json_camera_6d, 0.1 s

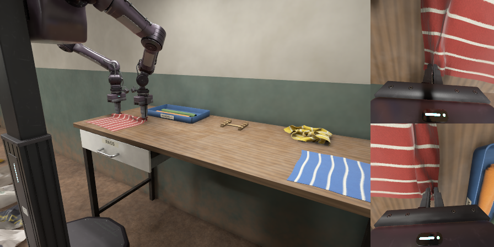R -240 -45 1280, 0 96 29, 56 -24 79, 9. L -429 -72 1393, 0 96 30, -56 25 -79, 2. Base. Camera 1202, 0 -96 -28
{"right": {"position": [-0.240, -0.045, 1.280], "rotation": [-0.828, -0.163, 0.536, 0.560, -0.240, 0.793], "gripper": 0.009}, "left": {"position": [-0.429, -0.072, 1.393], "rotation": [0.830, 0.164, -0.533, -0.558, 0.245, -0.793], "gripper": 0.002}, "base": [0.000, 0.000, 0.000]}

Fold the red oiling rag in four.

{"right": {"position": [-0.249, -0.058, 1.264], "rotation": [-0.829, -0.159, 0.536, 0.559, -0.259, 0.787], "gripper": 0.007}, "left": {"position": [-0.435, -0.080, 1.382], "rotation": [0.832, 0.160, -0.531, -0.555, 0.262, -0.790], "gripper": 0.000}, "base": [0.000, 0.000, 0.000]}
